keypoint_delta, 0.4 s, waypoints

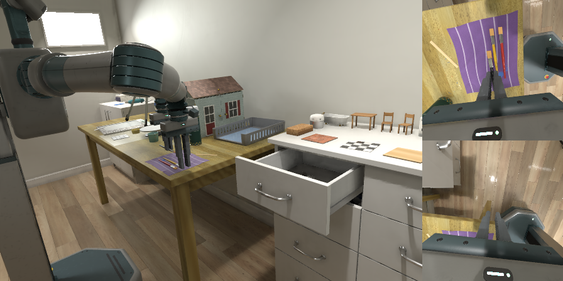R -128 336 903, 0 100 0, -80 0 -59, 15. L -227 344 1163, -1 100 0, -80 -1 -60, 8. Base. Camera 484, -2 27 96, 100 9 0

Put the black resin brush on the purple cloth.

R500500500499500500499500501 L544526456509501505497500496 B500501500
